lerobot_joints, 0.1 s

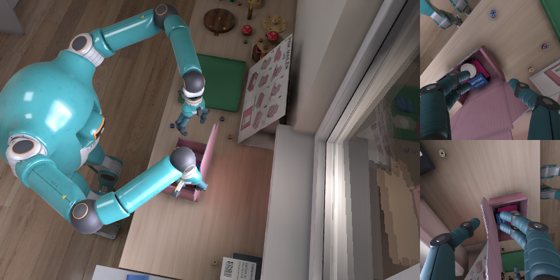R joints 111 57 -67 80 102 -94 -119, 572 -146 1050, 5 14 -99, -98 20 -2, 34, tips 0 -26 145, 12 25 147, -12 25 146. L joints 124 58 -90 94 112 -81 -70, 509 104 1012, 1 -8 -100, 65 76 -5, 67, tips 0 43 145, 12 -42 146, -12 -42 147. Torso joints 434. Base. Camera 725 -656 2234, -10 50 -86, 97 24 3
{"right_j1.pos": 111.2, "right_j2.pos": 56.8, "right_j3.pos": -66.9, "right_j4.pos": 79.6, "right_j5.pos": 102.1, "right_j6.pos": -94.3, "right_j7.pos": -119.0, "right_grip.pos": 27, "right_thumb_x.pos": 0.0, "right_thumb_y.pos": -26.4, "right_thumb_z.pos": 145.4, "right_index_x.pos": 11.5, "right_index_y.pos": 25.3, "right_index_z.pos": 146.7, "right_middle_x.pos": -11.5, "right_middle_y.pos": 25.1, "right_middle_z.pos": 146.4, "left_j1.pos": 124.2, "left_j2.pos": 57.7, "left_j3.pos": -90.3, "left_j4.pos": 94.3, "left_j5.pos": 112.5, "left_j6.pos": -80.6, "left_j7.pos": -69.7, "left_grip.pos": 54, "left_thumb_x.pos": 0.0, "left_thumb_y.pos": 42.7, "left_thumb_z.pos": 145.5, "left_index_x.pos": 11.5, "left_index_y.pos": -42.2, "left_index_z.pos": 146.2, "left_middle_x.pos": -11.5, "left_middle_y.pos": -41.7, "left_middle_z.pos": 146.7, "t1.pos": 433.8, "forward.pos": 0.0, "left.pos": 0.0, "turn_left.pos": 0.0}

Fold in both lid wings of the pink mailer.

{"right_j1.pos": 111.3, "right_j2.pos": 56.9, "right_j3.pos": -67.0, "right_j4.pos": 79.7, "right_j5.pos": 102.0, "right_j6.pos": -94.4, "right_j7.pos": -118.9, "right_grip.pos": 27, "right_thumb_x.pos": 0.0, "right_thumb_y.pos": -26.2, "right_thumb_z.pos": 145.5, "right_index_x.pos": 11.5, "right_index_y.pos": 25.9, "right_index_z.pos": 146.2, "right_middle_x.pos": -11.5, "right_middle_y.pos": 25.5, "right_middle_z.pos": 146.5, "left_j1.pos": 123.3, "left_j2.pos": 61.3, "left_j3.pos": -86.9, "left_j4.pos": 91.1, "left_j5.pos": 113.4, "left_j6.pos": -84.9, "left_j7.pos": -89.6, "left_grip.pos": 53, "left_thumb_x.pos": 0.0, "left_thumb_y.pos": 42.5, "left_thumb_z.pos": 145.5, "left_index_x.pos": 11.5, "left_index_y.pos": -42.1, "left_index_z.pos": 146.2, "left_middle_x.pos": -11.5, "left_middle_y.pos": -41.9, "left_middle_z.pos": 147.2, "t1.pos": 433.6, "forward.pos": 0.0, "left.pos": 0.0, "turn_left.pos": 0.0}
